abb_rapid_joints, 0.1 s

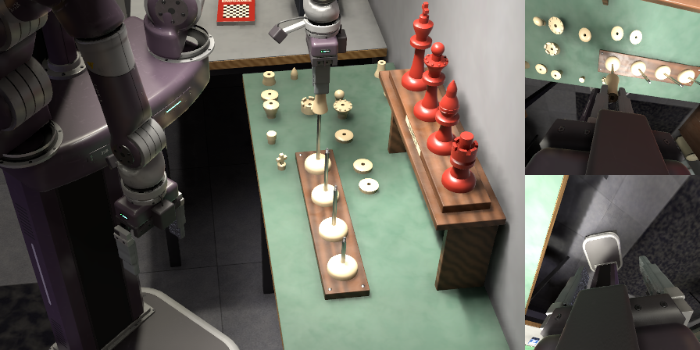R joints -8 14 24 129 0 12 8, 315 -152 202, 0 0 -100, 0 -100 0, 94. L joints 35 1 37 118 0 24 9, 282 348 236, 0 1 -100, 70 -71 0, 19. Torso joints 804. Base. Camera 1049 -726 1163, -49 57 -66, 77 64 -2
T_ROB_R: MoveAbsJ [-8.2,14.3,24.4,129.0,0.1,12.3,8.1], vmax, fine, tool0;
T_ROB_R: g_MoveTo 94.0;
T_ROB_L: MoveAbsJ [35.4,0.6,36.7,117.9,-0.5,24.5,9.3], vmax, fine, tool0;
T_ROB_L: g_MoveTo 18.5;
Set_torso [803.5];
Set_base [0.0,0.0,0.0];

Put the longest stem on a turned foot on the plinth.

T_ROB_L: MoveAbsJ [35.5,0.9,37.0,117.7,-0.5,23.9,9.4], vmax, fine, tool0;
T_ROB_L: g_MoveTo 12.5;
Set_base [0.1,0.0,0.0];
